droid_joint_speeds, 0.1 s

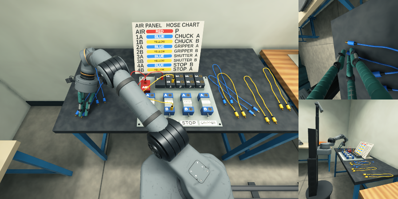R joints -45 4 65 51 5 96 59, 394 521 20, -52 28 -81, 76 57 -29, 17. Torso joints 716. Base. Head 0 55. Camera 12 169 689, 57 0 -82, 0 -100 0

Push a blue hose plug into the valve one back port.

[0.00, 0.00, 0.00, 0.00, 0.00, 0.00, 0.00, 1.00, 0.000, 0.000, 0.000, 0.00, 0.00, 0.00]
